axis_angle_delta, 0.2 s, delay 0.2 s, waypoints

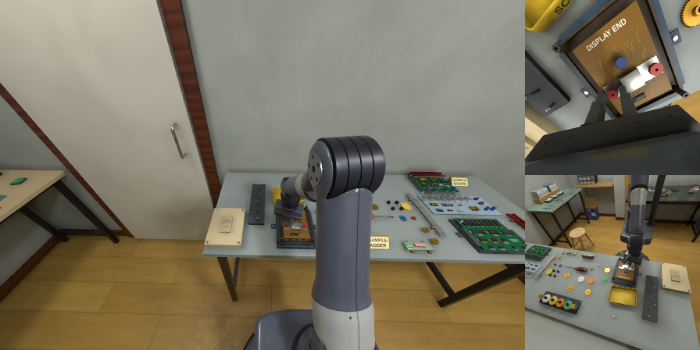R 479 55 852, 1 -1 -100, -28 -96 0, 27. Base. Camera 26 155 1504, 77 1 -64, 2 -100 0

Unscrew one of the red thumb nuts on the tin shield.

position: 0.0 0.0 0.1; rotation: 0.01 -0.01 -1.00 53.9; gripper: 2.6
base: 0.0 0.0 0.0
